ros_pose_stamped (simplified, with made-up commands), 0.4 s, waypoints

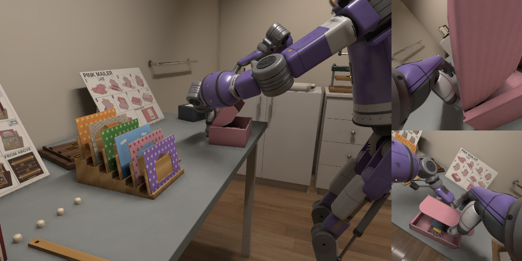R 413 27 1022, 2 12 -99, 99 10 3, 60, tips 15 9 125, 21 84 125, 4 84 125, -12 85 122. L 536 69 843, 3 -26 -97, -10 96 -26, 82, tips 15 2 124, 21 -95 125, 4 -95 125, -12 -96 121. Base. Camera 169 1139 1146, 36 -89 -27, -93 -38 0
right_pose: {position: {x: 0.4126, y: 0.0268, z: 1.0219}, orientation: {x: -0.670, y: -0.740, z: -0.051, w: 0.032}}
right_gripper: {position: 0.0595}
right_thumb: {thumb_x: 0.0147, thumb_y: 0.0095, thumb_z: 0.1245}
right_index: {index_x: 0.0210, index_y: 0.0841, index_z: 0.1253}
right_middle: {middle_x: 0.0039, middle_y: 0.0839, middle_z: 0.1253}
right_ring: {ring_x: -0.0124, ring_y: 0.0848, ring_z: 0.1218}
left_pose: {position: {x: 0.5360, y: 0.0688, z: 0.8432}, orientation: {x: -0.050, y: 0.990, z: -0.130, w: 0.007}}
left_gripper: {position: 0.0820}
left_thumb: {thumb_x: 0.0147, thumb_y: 0.0019, thumb_z: 0.1243}
left_index: {index_x: 0.0210, index_y: -0.0953, index_z: 0.1254}
left_middle: {middle_x: 0.0041, middle_y: -0.0947, middle_z: 0.1250}
left_ring: {ring_x: -0.0120, ring_y: -0.0958, ring_z: 0.1214}
base: {forward: 0.0000, left: 0.0000, turn_left: 0.000}

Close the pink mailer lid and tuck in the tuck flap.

right_pose: {position: {x: 0.4444, y: 0.0286, z: 1.0055}, orientation: {x: -0.664, y: -0.739, z: -0.053, w: 0.104}}
right_gripper: {position: 0.0638}
right_thumb: {thumb_x: 0.0148, thumb_y: 0.0080, thumb_z: 0.1245}
right_index: {index_x: 0.0210, index_y: 0.0865, index_z: 0.1253}
right_middle: {middle_x: 0.0039, middle_y: 0.0865, middle_z: 0.1253}
right_ring: {ring_x: -0.0124, ring_y: 0.0863, ring_z: 0.1218}
left_pose: {position: {x: 0.5359, y: 0.0688, z: 0.8429}, orientation: {x: -0.050, y: 0.990, z: -0.130, w: 0.007}}
left_gripper: {position: 0.0822}
left_thumb: {thumb_x: 0.0146, thumb_y: 0.0021, thumb_z: 0.1242}
left_middle: {middle_x: 0.0041, middle_y: -0.0949, middle_z: 0.1250}
left_ring: {ring_x: -0.0120, ring_y: -0.0961, ring_z: 0.1213}
base: {forward: 0.0000, left: 0.0001, turn_left: 0.000}
